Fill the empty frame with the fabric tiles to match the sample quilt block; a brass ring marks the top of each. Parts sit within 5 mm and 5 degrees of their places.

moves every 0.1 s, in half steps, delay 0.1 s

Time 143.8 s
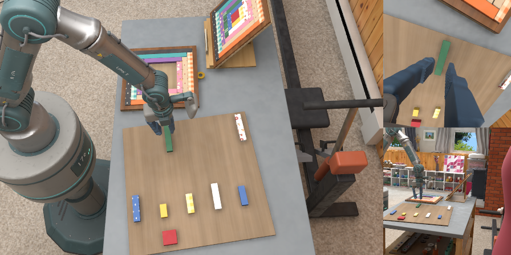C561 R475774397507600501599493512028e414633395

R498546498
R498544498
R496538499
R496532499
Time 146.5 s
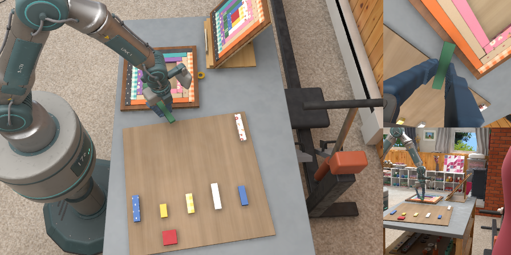C561 R472779423506600503582494557020e416636406

R486498603502446501500
R484498604501446501500
R485498605501444502500
R487498604503444501500
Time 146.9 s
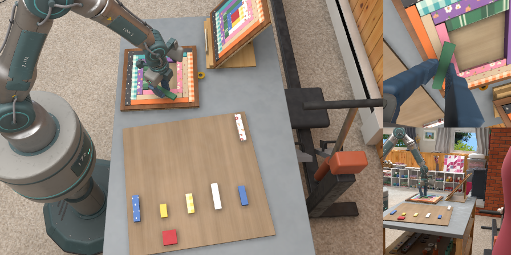C561 R469779445503600504553495585020e415638417

R488498602503446501500
R487498599503448501500
R489500587502454499500
R490504571502462500500
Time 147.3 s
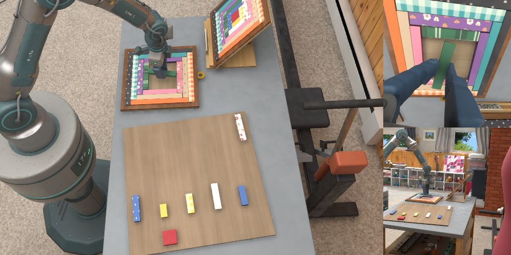C561 R467779467501600505516495599020e415641428

R492508551502474500500
R495514528502486500500
R498512510
hold
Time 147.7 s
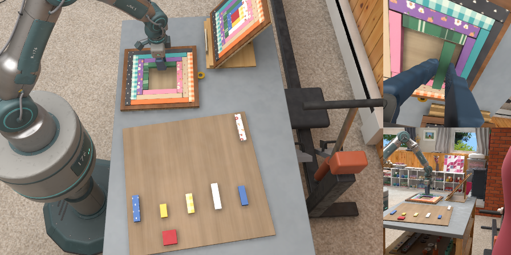C561 R466782477500600506499494600020e415645435

R496498498500500500500
hold
hold
R500506506502498494500
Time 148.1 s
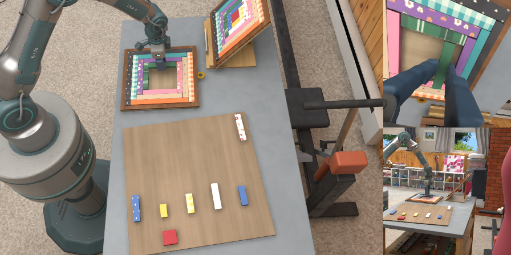C561 R465782477500600506499494600020e416645435

R500514510504498488500
R496516506504498490500
R496510502
R496506498
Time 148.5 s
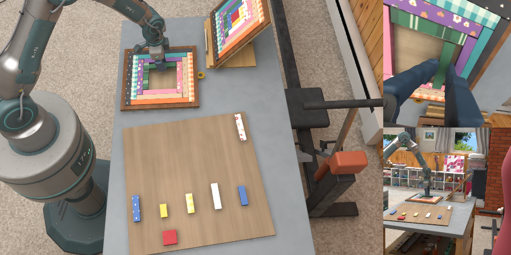C561 R465786478505600508497492600020e415646437

R496504498500502504500
R496510498500502508500
R498514498500500510510
R498510498500500506505
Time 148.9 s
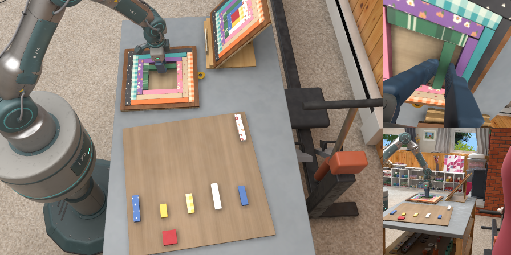C561 R465788478502600508499492600020e417647437

hold
hold
R498494500
R498482500496500500500
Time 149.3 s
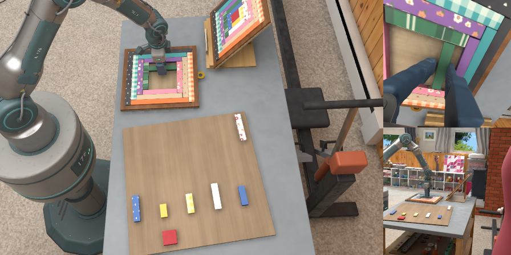C561 R465789478500600508499492600025e418649438

R498468498492500500500
R498470486488500500500
R499480470484500500500
R499494452482500500500
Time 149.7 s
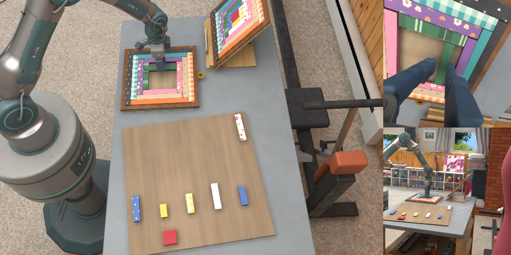C561 R465784476500600501499499600025e416647437

R499502442484500500500
R499514454486500500500
R500520478488500498500
R498518498
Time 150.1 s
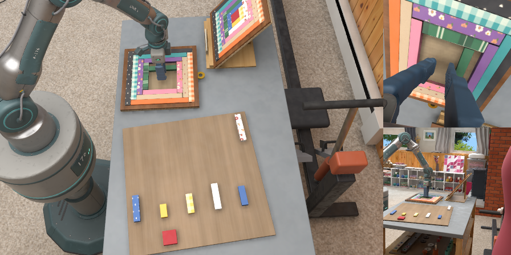C561 R465786467500600490499510599025e417647436

R498510508
R498502514500500500500
R498498522
R498498522
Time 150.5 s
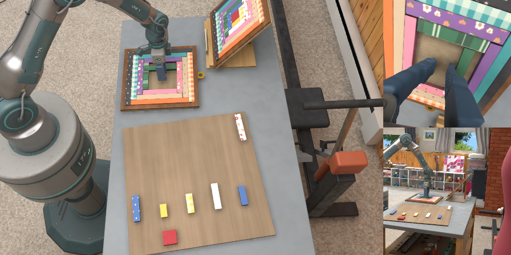C561 R465788469500599488499512599025e418650439

R498498518
R498496512
R498496506
hold
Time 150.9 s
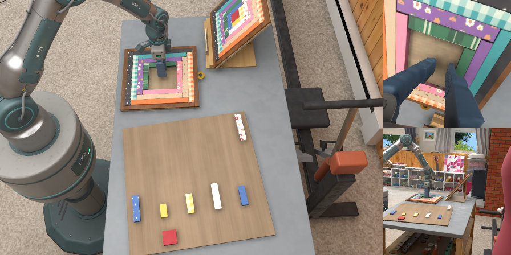C561 R465788473500599488499512599025e418651441

R498498500
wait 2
R498496496
R498492492
R498474492
R502456490500496500503
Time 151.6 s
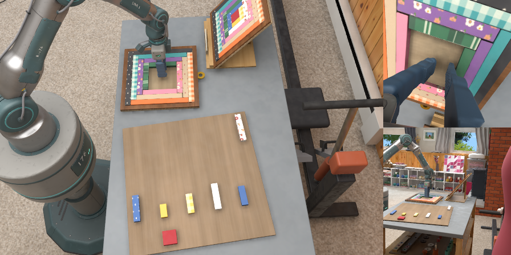C561 R465788472500599488499512599025e418651441

R516442478502482500500
R533440463502468500500
R552448446504456500500
R566462433504450503500
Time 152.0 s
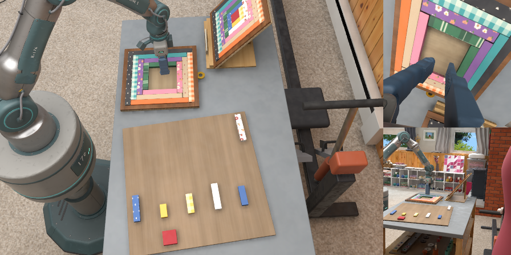C561 R469777468502599490486511598028e415645435

R574474423505446503500
R575484422506446502500
R576490423504446502500
R575494424503446502500
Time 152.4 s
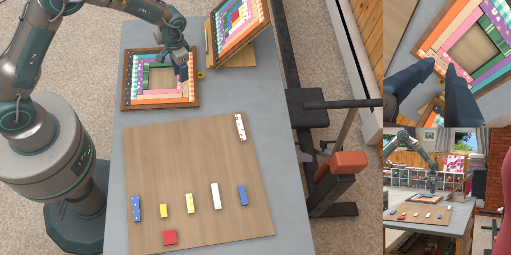C561 R485772453503600495450505586028e420643424

R577496423503446502500
R575498420503446503500
R575498422501446504500
R574496421501446504500
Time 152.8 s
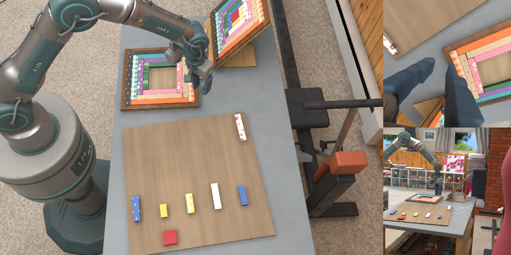C561 R504771434500600500417500555028e432650413

R575496422500446504500
R574498420502446504500
R571498423499448504500
R569498427499450504500
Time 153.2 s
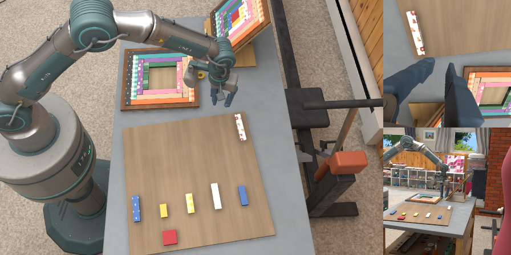C561 R518771420496600501403496523028e440657406

R560500436498456502500
R546504446500466502500
R527510467500482500500
R514514483498492498500
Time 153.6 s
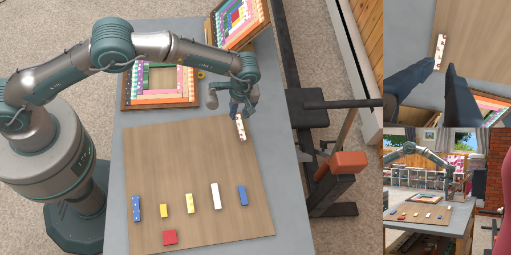C561 R532772406493600500401493490028e449669400

R503508494498498498500
R498500498
hold
hold
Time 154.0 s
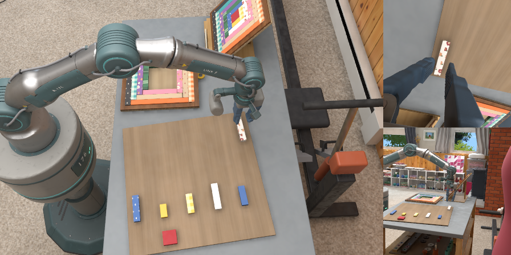C561 R534774404493600499401493487028e450672399

R498516500
R498534502
R498548502
R500548500
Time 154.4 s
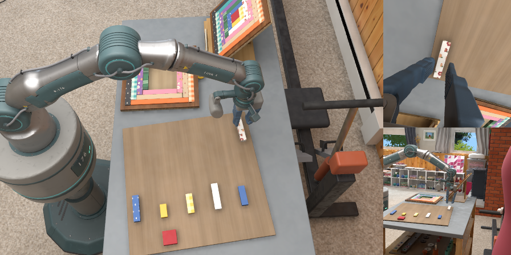C561 R534779404493600499401493487028e451674399

R498542498
R498532498
R498520500
R498512500
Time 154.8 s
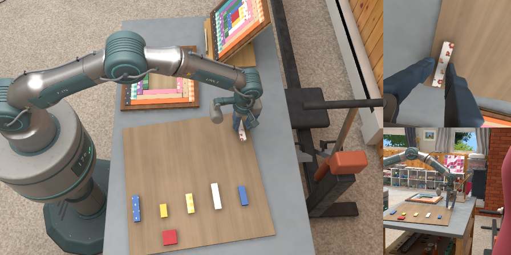C561 R534788404493600499401493487028e454679400

R500504500
hold
hold
R496496497
R496496497500502500486
